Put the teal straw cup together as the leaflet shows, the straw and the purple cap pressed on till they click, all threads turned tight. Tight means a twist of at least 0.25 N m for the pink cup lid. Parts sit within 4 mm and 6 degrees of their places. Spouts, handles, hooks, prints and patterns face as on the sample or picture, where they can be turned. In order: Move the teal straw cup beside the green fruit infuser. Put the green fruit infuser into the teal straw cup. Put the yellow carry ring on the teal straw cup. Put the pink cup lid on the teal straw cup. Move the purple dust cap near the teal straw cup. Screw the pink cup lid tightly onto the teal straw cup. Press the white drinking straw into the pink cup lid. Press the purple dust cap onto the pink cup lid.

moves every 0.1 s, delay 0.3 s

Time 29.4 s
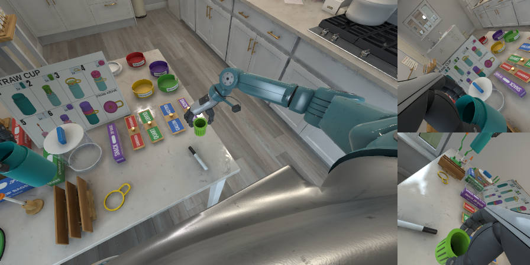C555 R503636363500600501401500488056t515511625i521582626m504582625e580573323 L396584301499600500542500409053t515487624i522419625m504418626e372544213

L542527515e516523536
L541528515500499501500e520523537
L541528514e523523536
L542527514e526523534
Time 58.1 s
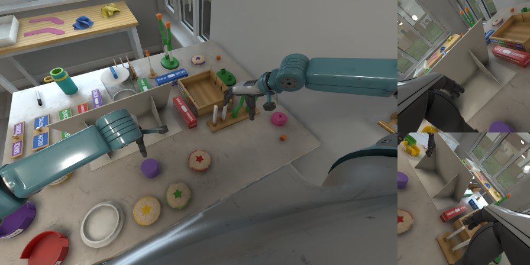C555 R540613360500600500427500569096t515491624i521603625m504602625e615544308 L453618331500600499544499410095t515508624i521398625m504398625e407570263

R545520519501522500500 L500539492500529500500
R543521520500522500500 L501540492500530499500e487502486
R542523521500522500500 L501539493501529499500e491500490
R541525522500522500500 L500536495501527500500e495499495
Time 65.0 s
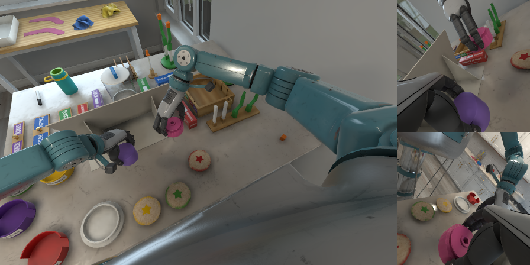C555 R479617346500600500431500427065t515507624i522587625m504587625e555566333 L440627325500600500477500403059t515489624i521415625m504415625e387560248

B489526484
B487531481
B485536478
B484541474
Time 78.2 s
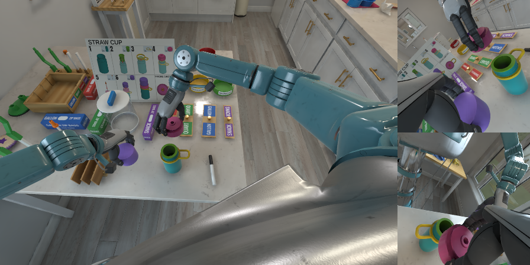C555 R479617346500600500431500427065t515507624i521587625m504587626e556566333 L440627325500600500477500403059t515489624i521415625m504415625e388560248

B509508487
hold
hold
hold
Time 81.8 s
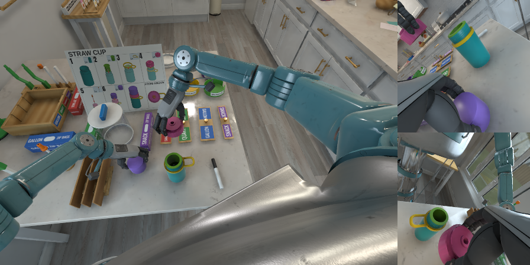C555 R479618345500600500433500426065t515507624i521587625m504587626e555566333 L438659330500600500411500455059t515489624i521415625m504415625e410575262

R501507472500469500500 L500498500t500501500i500497500m500497500
R501507472500469499500 L500494500t500509500i500492500m500492500
R500507473500469499500 L500489500500499500500t500514500i500487500m500487500
R500508475500470500500 L501481500498497499500t500515499i500486499m500486499
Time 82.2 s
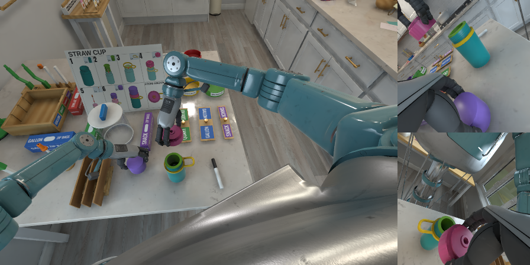C555 R479619337499600500461500408065t515507624i521587625m504587626e549567332 L438659330500600500411500455065t515492624i521412625m504413626e410575261

R501510479500473500500 L503476499495494497500i500493500m500492500
R501510487500479500500e485499497 L507480496491487494500t500504500
R500508494500487500500 L510488494487480490500
R500504498500494500500 L512494492485476487500
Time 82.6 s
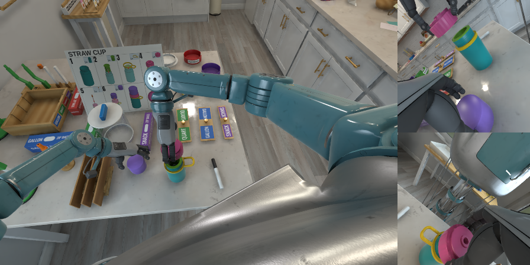C555 R480623325500600500507500400065t515507624i521587625m504587626e541568330 L438654330501600499412500453090t515505624i521399625m504401626e406572260

L514497491485475485500
R500500500 L514500490486474483500
L514501490488474482500
L514502490490474481500e491512479
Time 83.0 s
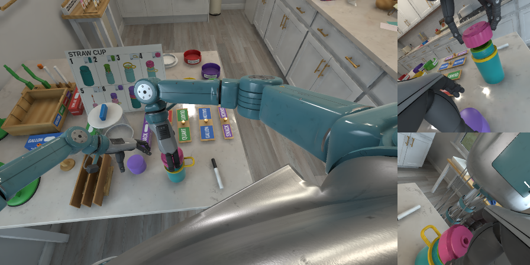C555 R480626321500600500529500404065t515507624i521587625m504587626e536568329 L443648327516597484427501432096t515509624i521398625m504398626e402570258

L514502489492474480500e492514476
L515504488493474479500e495518471
L516504489495475479500
L517504489498475479500
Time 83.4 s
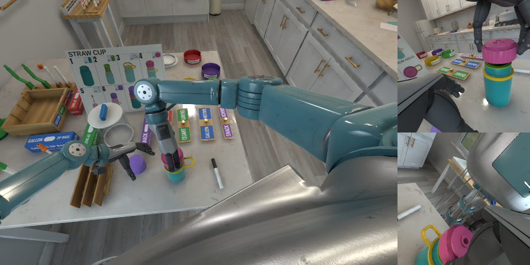C555 R480626321500600500529500404065t515507624i521587625m504587626e536568329 L450647323548585479458501409096t515509624i521398625m504398626e398574251

L517505490500474479500
L518506491502474478500
R500500500 L519507493504476480500
L522509497504480484500
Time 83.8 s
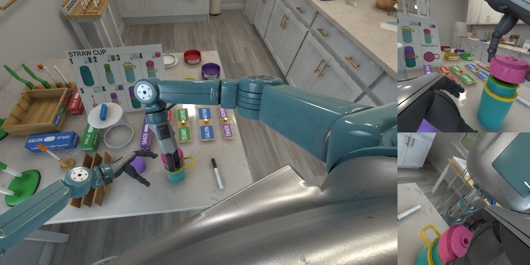C555 R480626321500600500529500404065t515507624i521587625m504587626e536568329 L458648319577564497496501400096t515509624i521398625m504398626e398584237

L525511502503485489500
L528512507502491494500
L529512510
L523509509
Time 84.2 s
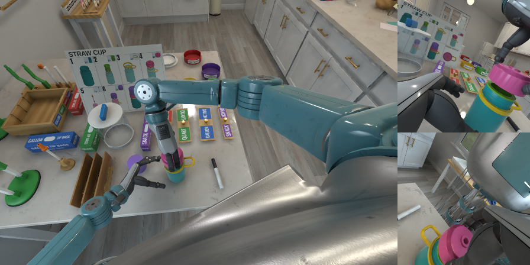C555 R480626322500600500528500404065t515507624i521587625m504587626e536568329 L467650317587540528530501405096t515509624i521398625m504398626e415601219

L515506506
hold
hold
L500500500
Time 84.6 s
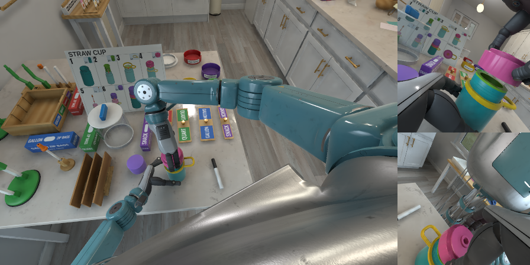C555 R480626321500600500529500404065t515507624i521587625m504587626e536568329 L478655321587534536538500407096t515509624i521398625m504398626e431606220

hold
Rt502531495i499478498m501490498 Lt500496500i500502500m501501499
R500502500t503546489i499468495m501484497 L500499500499500500500t500491500i500508500m501507499
R500504500t504550486i499465493m501483496 L500499501499500501500t500487500i500512500m500511500
R500508500m500482496 Lt500488500i500511500m500512500
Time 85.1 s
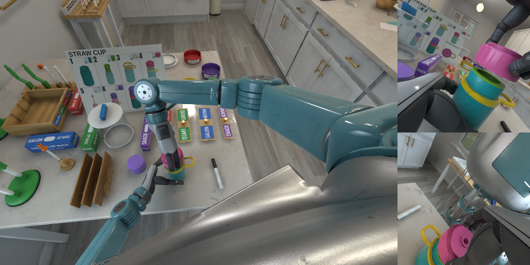C555 R480626321500600500529500404065t515507624i521587625m504587626e536568329 L479655321587535535538500407096t515509624i521398625m504398626e433606221

R500510501t504548487i498466494m500483497 Lt500487500i500510500m500512500
R500511501t503543490i498471496m500485498 Lt500488500i500511500m500512500
R500511500t502536493i498475497m501487498 Lt500498500i500499500m500501500
R500510500t501528496i499480499m501490499 Lt501479499i500510500m500505500
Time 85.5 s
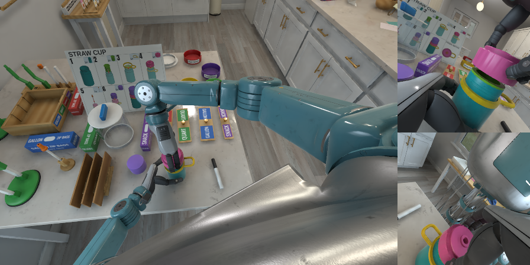C555 R480628321500600500529500404064t515507625i522587625m504586625e536569329 L479655322587536535538500407073t515497624i521409626m504408625e432606221

R500508500t501520498i499485499m501493499 Lt503458492i499522498m500511498
R500506500t500516499i500488500m501494499 Lt504446483i499534494m500518496
R500504500500501500500t500515499m501495499 Lt504448484
R500502500500510500500t501524498i500484499m501493499 Lt505448483i499535493m500521496
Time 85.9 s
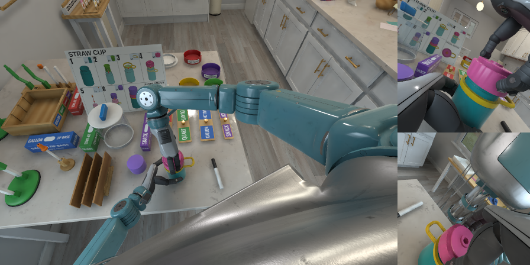C555 R480633322500600500528500404065t515507625i521587625m504587625e535571328 L479655322587536535538500407066t515494624i521413626m504412625e432606221

R501502500500521500500t502538493i499476497m501489498 Lt505449483
R501502499500535500500t505553485i499465493m500483497
R501502499500547500500t506554485m500482497
R501502499500553500500t506552485i499466493m500483497e551510498
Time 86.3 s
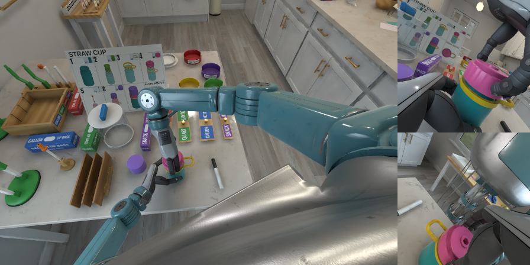C555 R480634322500600500523500403066t514505624i521586625m504586625e536572327 L480655322587536535538500407063t515490625i521413626m504411625e432606221

R501503500500554500500t506548487i499468494m501484497
R501503500499555500500t505543491i499472496m501486498
R501502500500555500500t505535494i499477497m501489498
R501503500500553500500t504527497i498483499m500492499
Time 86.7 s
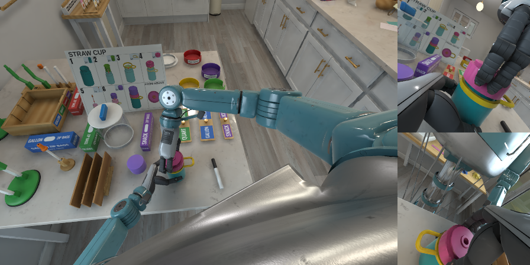C555 R479634322500600501462501408064t514507624i521586625m504586625e552576327 L479655322587536535538500407063t515490625i521413626m504411625e432606221

R501503500500552501500t504518499i498488500m500494500
R501503499500552500500t503512500i499491500m500496500
R501503499500553500500t502514500i499489500m501495500
R501502500500554500500t503523498i500483499m501492499
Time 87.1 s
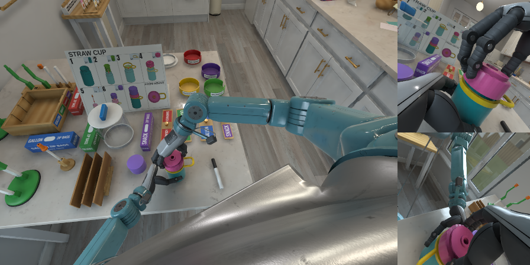C555 R479635322500600500408500462065t514507624i521586625m504587625e570579322 L479655322587536535538500407063t515490625i521413626m504411625e432606221

R501502500500555500500t504538493i499473496m501487498
R501503500500555500500t505553484i499463492m501481496
R501502500500555500500t505553483i499462491m500481496
R501502501500555500500t505552484i499463492
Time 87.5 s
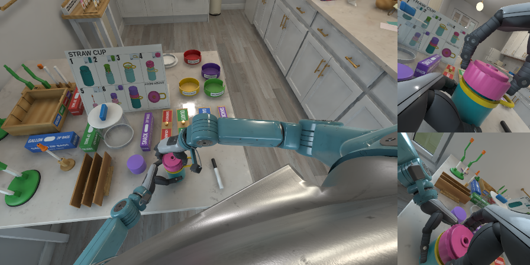C555 R479635322500600500407500537066t515506624i521587625m504587625e574589311 L480655322587536535538500407063t515490625i521413626m504411625e432606221

R501502501501554499500t504549486i499466494m501482497
R501502500501548499500t503543490i500470495m501485498e455511472
R501502500500539499500t502536493i500475497m501488498
R502502500500523499500t501528496i500481498m501491499
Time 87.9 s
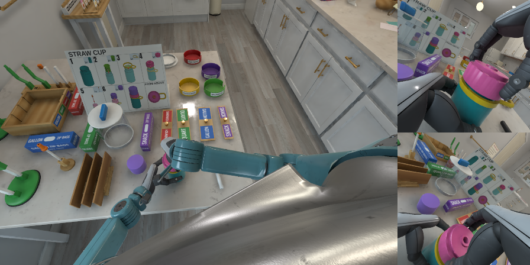C555 R479635322499600500461500592064t516508624i520587625m504586625e561602294 L479655322587536535538500407063t515490625i521413626m504411625e432606221

R502502500500509499500t500519498i499486499m501493499
Rt499513500i499490500m500496500
R501502500500501500500t499511500i499491500m500496500
Rt500517499i499487500m500494500
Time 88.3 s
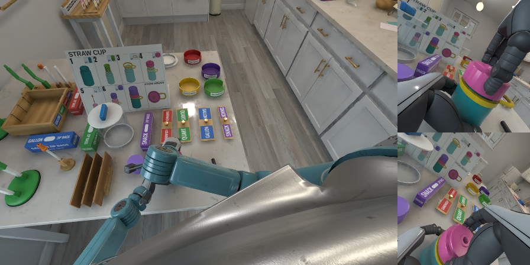C555 R479635322500600500515500599065t516507624i521587625m504587625e546605285 L480655322587536535538500407063t515490625i521413626m504411625e432606221

Rt500519499
R501502500500499499500t500507500i500495500m500498500
R501501500500498499500t500499500i500501500m500501500
R501500500500498500500t500498500
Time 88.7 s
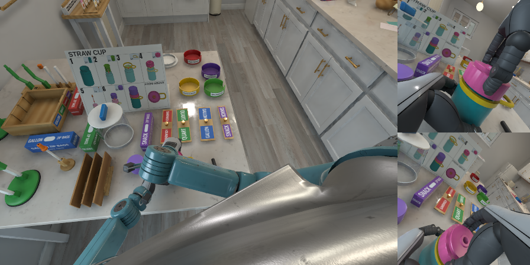C555 R479635322500600500517500599066t516506624i521587625m504587625e545605284 L480655322587536535538500407063t515490625i521413626m504411625e432606221

R499499500500497501500t499498500i500502500m500502500
R499497500500490500500t499498500i500502500m500503500
R499495500500481500500t500495500i500505500m500506500
R500495500500468500500t500491500i500511500m500510500
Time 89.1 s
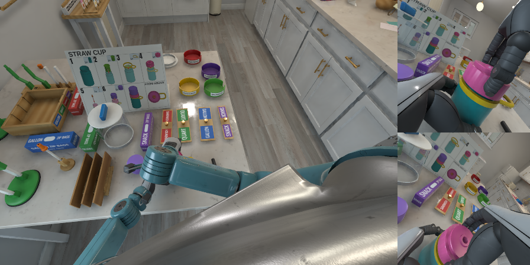C555 R479635322500600501514499599069t517504624i521589625m504588625e545605285 L479655322587536535538500407063t515490625i521413626m504411625e432606221

R500496500500456500500i500509500e542490529
R501497500500450500500t499495500i500505500e546483535
R501497500499449500500
R500498500499449501500
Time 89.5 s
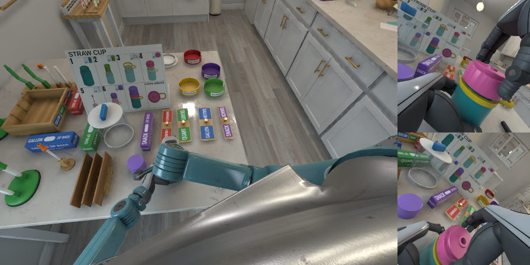C555 R479633322500600501478499598085t516497624i521598626m504596625e553604289 L479655322587536535538500407063t515490625i521413626m504411625e432606221

R500498500499449501500
R501499500499449500500
R501499501499450500500
R500499501499450501500
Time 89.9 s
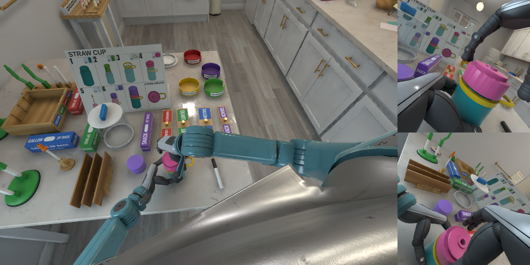C555 R479632322500600501417500556090t515494624i521600626m504599625e570596303 L479655322587536535538500407063t515490625i521413626m504411625e432606221

R500499502499449501500
R500500502499449500500
R499501501499449500500 L500500500
R499501501499449500500
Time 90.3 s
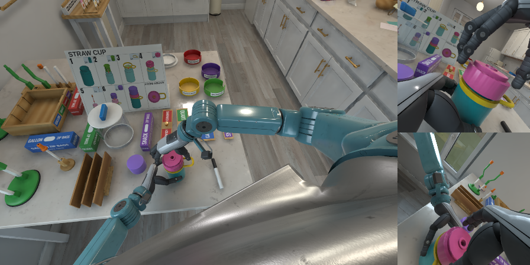C555 R479632321500600500401500484090t515494624i521600626m504599625e574582318 L479655322587536535538500407063t515490625i521413626m504411625e432606221

R500501500500449500500
R500502500500449500500
R500503501500450500500
R499504501500456500500
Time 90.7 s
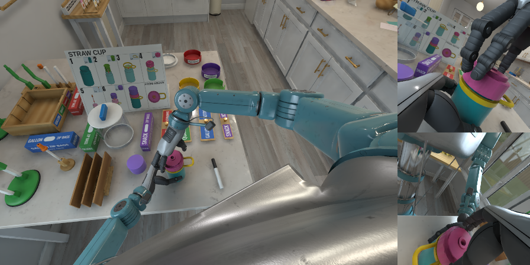C555 R479632322500600499439500421090t515494624i521600626m504599625e562576326 L479655322587536535538500407063t515490625i521413626m504411625e432606221

R499505500500464500500
R500504500501478500500
R500502501501492500500
hold
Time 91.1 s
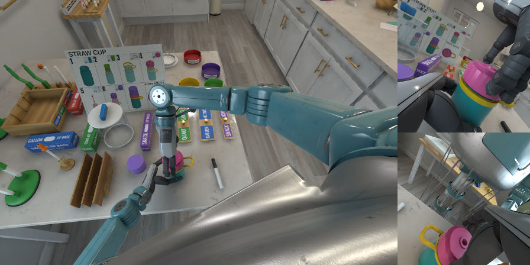C555 R479634322500600499503499400090t515494624i521600626m504599625e543573328 L480655322587536535538500407063t515490625i521413626m504411625e432606221

hold
R500500500500502500500t500502500i500498500m500498500
Rt500508500i500493500m500492500
R500500500500502500500t500512500i500489500m500488500
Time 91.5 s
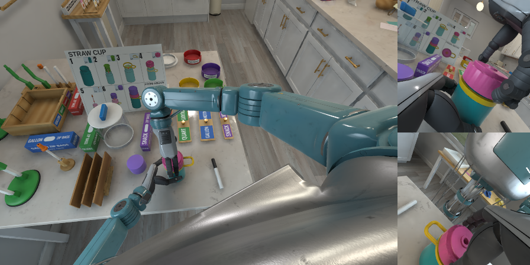C555 R479635322500600500516500401090t515494624i521600626m504599625e537572327 L479655322587536535538500407063t515490625i521413626m504411625e432606221

Rt500511500i500489500m500488500
R500500500500501500500t500510500i500489500m500494500
R500501500500502500500t500499500i500496500m500500499 Lt504449483m501521496
R500501500500510500500t500506500i500498500m500498500
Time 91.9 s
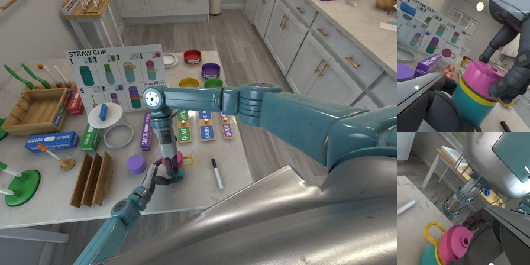C555 R479635322500600500513500401072t515503625i521591626m504590625e537572327 L479655322587536535538500407063t515490625i521413626m504411625e432606221

R500502500500521500500t501517499i499492500m500494499
R500502500500535500500t502529497i499484499m500490499
R500502500500546500500t502530497i499482499m500489499
R500502500500552500500t502531496i499480498m500487499e550509496
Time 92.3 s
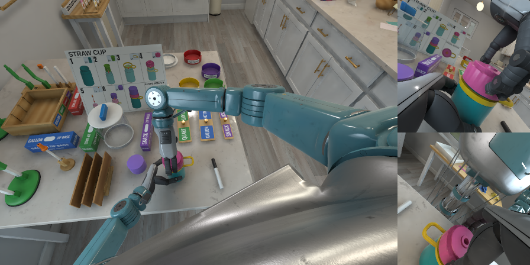C555 R479635322500600500503500400068t515505624i522588626m504588625e539573327 L479655322587536535538500407063t515490624i521413626m504411625e432606221

R500502500500553500500
R500502500500553500500
R500502500500552500500
R500502500501552501500
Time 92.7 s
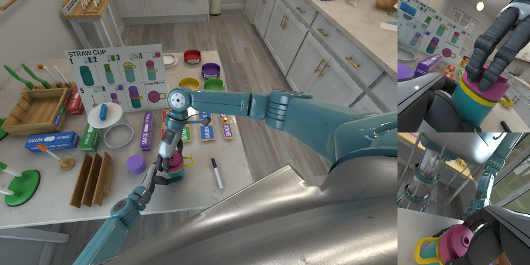C555 R479635322501600500439500420065t516507625i521587625m504587625e556576326 L479655322587536535538500407063t515490624i521413626m504411625e432606221

R500502500501551501500
R500502501500551500500
R500502501500552500500
R500502501501553500500
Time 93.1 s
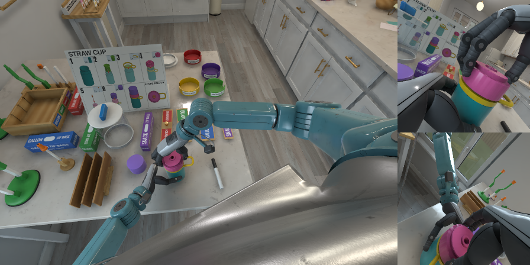C555 R479635322500600500401500485065t516507625i521587625m504587625e572580321 L479655322587536535538500407063t515490624i521413626m504411625e432606221

R500502501501554500500
R500502501500554500500
R500502502500554499500
R500502502501553499500
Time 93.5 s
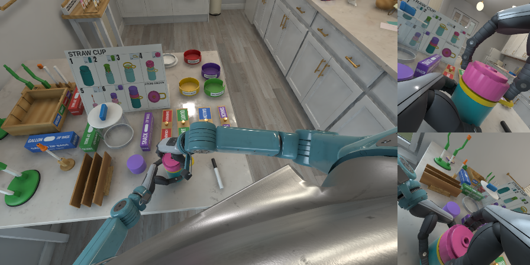C555 R479635322499600500418500557065t516507625i521586625m504587625e573591308 L479655322587536535538500407063t515490624i521413626m504411625e432606221

R501502501501552499500
R501501500501547499500
R501501500500538499500
R501501500500523499500e477499492
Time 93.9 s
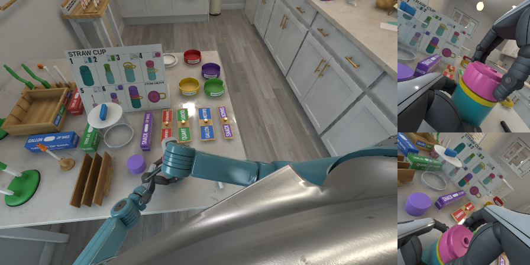C555 R479635322499600500481500598065t516506625i521586625m504586625e558603292 L480655322587536535538500407063t515490624i521413626m504411625e432606221

hold
hold
Rt500531495m501488498
Rt500525497i499485499m501491499
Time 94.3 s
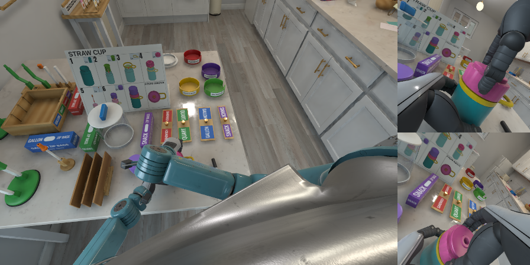C555 R479635322499600500527500596065t516507625i521586625m504586625e542605283 L480655322587536535538500407063t515490624i521413626m504411625e432606221

R500502500500499500500t500510500i500494500m500496500
R500501500500498500500t500499500i500501500m499500500
R500500499500497500500t500499500m500501500
R500498498500496500500t500499500i500502500m500502500
R500496498500490500500t499499500i500502500m500503500
R500495499500482500500t499496500i500505500m500505500
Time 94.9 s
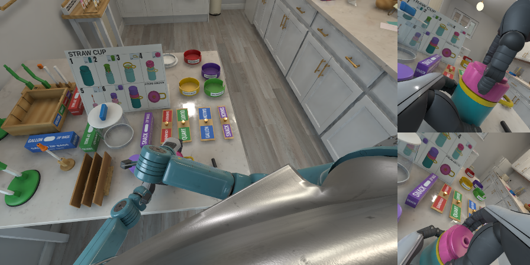C555 R479635322500600500526500597067t516505624i522587625m504587625e542605283 L480655322587536535538500407063t515490624i521413626m504411625e432606221

R500495500500469500500t499491500i500511500m500510500
R500496500500457500500t499491500i499511500e541493525
R500497500500451500500i499506500e546487532
R500498499500450500500t500498500
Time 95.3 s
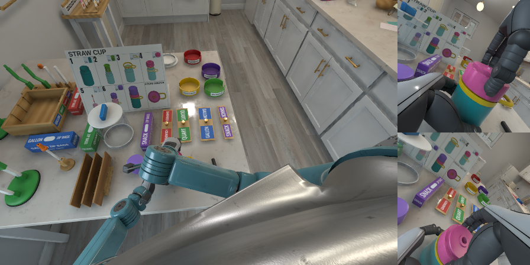C555 R479634322500600500511500599073t516503624i522591625m504590625e546605285 L479655322586536535538500407063t515490624i521413626m504411625e432606221

R500498500500450500500i500498500
R500498500499450501500
R501498500499450501500
R501499500499451500500
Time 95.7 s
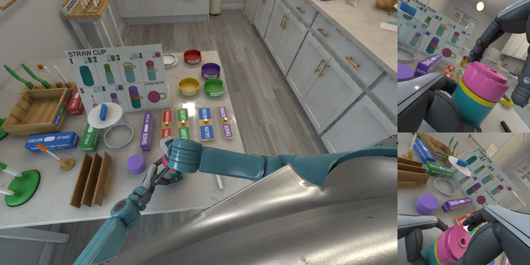C555 R479633321500600501446500584091t515494624i521600625m504599625e564600297 L479655322587536535538500407063t515490624i521413626m504411625e432606221

R500499501499451500500
R500500501499451501500
R500500502499450501500
R500500502499450500500
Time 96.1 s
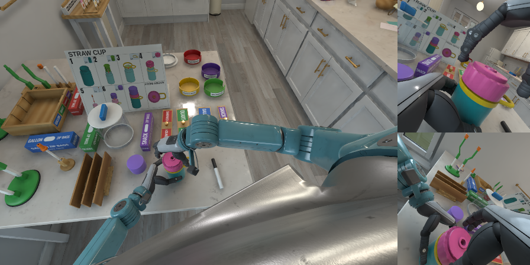C555 R479632321500600501403500526090t515494624i521599625m504599625e575588312 L479655322587536535538500407063t515490624i521413626m504411625e432606221

R499501501499450500500
R499502500499450500500
R499502500500450500500
R500502500500451500500
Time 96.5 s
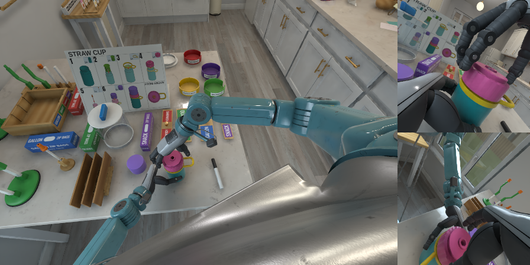C555 R480633321500600500411500454090t515494624i521599625m504599625e569578324 L479655322587536535538500407063t515490624i521413626m504411625e432606221

R500504501500457500500
R499505501500465500500
R500504500500479500500
hold
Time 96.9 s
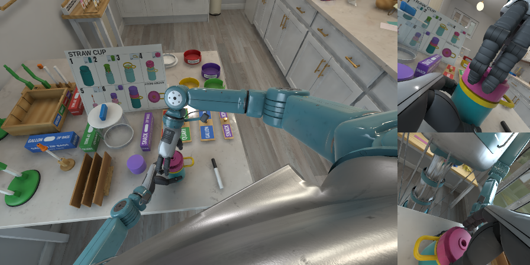C555 R480634321500600499465500406090t515494624i521599625m504599625e551575328 L479655322587536535538500407063t515490624i521413626m504411625e432606221

R500501500501499500500
hold
R500500500t500502500i500498500m500498500
R500500501500501500500t500508500i500492500m500492500
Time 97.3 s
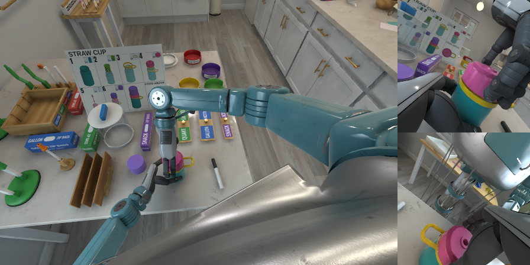C555 R480635321500600499498499400090t515494624i521599625m504599625e542573327 L480655322587536535538500407063t515490624i521413626m504411625e432606221

R500500503500503500500t500512500i500488500m500488500
Rt500511500i500488500m500488500
Rt500510500i500495500m500494500
R500500501500501500500t500501500i500499500m501500500
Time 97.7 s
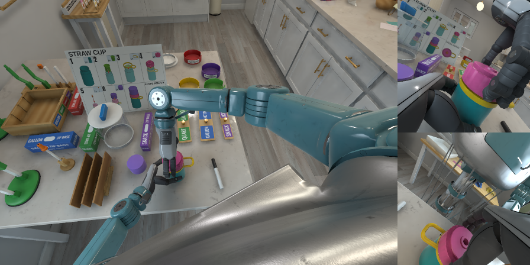C555 R479635322500600500498500400085t515497625i521596625m504596625e542573327 L479655322587536535538500407063t515490624i521413626m504411625e432606221

R500500501500502500500t500509500i500494500m501498499
R501501500500509500500t501517499i500488500m500494499
R501502500500518500500t501520499i499485500m500492499 Lt505450483
R500502500500532500500t502521498i499483499m500490499
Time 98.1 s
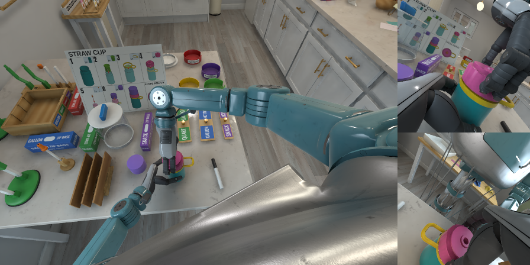C555 R479635322500600499495499400069t515505625i521589625m504589626e542573327 L479655322587536535538500407063t515490624i521413626m504411625e432606221

R500502500500544500500m500489499
R500502500500550500500m500490499
R500502500500551500500e545505492
R501502501500551500500
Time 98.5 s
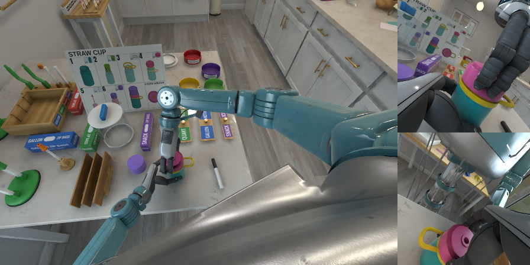C555 R479635322500600499468500405066t515507625i521588625m504588625e550576327 L479655322587536535538500407063t515490624i521413626m504411625e432606221

R501502501500551500500
R500502500500551500500
R500502500501550500500e516523473
R500502500501550500500
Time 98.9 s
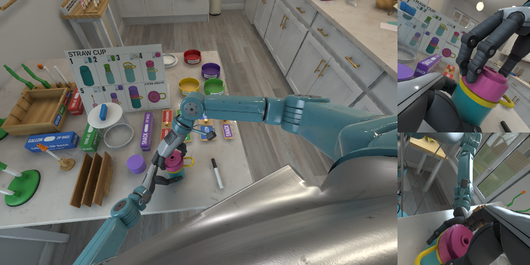C555 R479636322500600499413500451066t516507624i522587625m503587625e568578324 L479655322587536535538500407063t515490624i521413626m504411625e432606221

R500502501501551500500
R500502501500552500500
R500501501500552500500
R500501501501552500500
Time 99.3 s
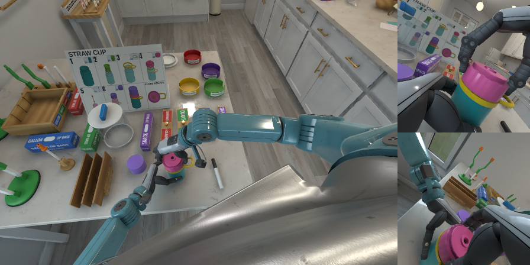C555 R479636322500600499403500523066t516506624i522587625m503587625e575587313 L480655322587536535538500407063t515490624i521413626m504411625e432606221

R500502501501551499500
R500501501501545499500e460516471
R501501500500537499500
R501501500500523499500t509523499i498487499m500493499
